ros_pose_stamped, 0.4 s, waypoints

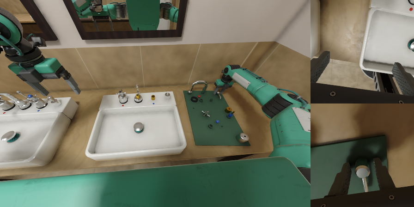R 700 -567 27, -1 -1 -100, -7 -100 1, 40. L 446 332 351, 0 1 -100, 0 -100 -1, 110. Base. Camera 132 -6 628, 63 -5 -77, -8 -100 0
right_pose: {position: {x: 0.6997, y: -0.5667, z: 0.0267}, orientation: {x: 0.999, y: -0.033, z: -0.004, w: 0.005}}
right_gripper: {position: 0.0403}
left_pose: {position: {x: 0.4462, y: 0.3320, z: 0.3510}, orientation: {x: -1.000, y: 0.000, z: 0.001, w: 0.003}}
left_gripper: {position: 0.1100}
base: {forward: 0.0000, left: 0.0000, turn_left: 0.000}

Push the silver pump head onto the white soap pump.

right_pose: {position: {x: 0.6999, y: -0.5670, z: 0.0277}, orientation: {x: 0.999, y: -0.033, z: -0.003, w: 0.005}}
right_gripper: {position: 0.0044}
left_pose: {position: {x: 0.4460, y: 0.3324, z: 0.3509}, orientation: {x: -1.000, y: 0.000, z: 0.001, w: 0.001}}
base: {forward: -0.0001, left: -0.0002, turn_left: 0.000}
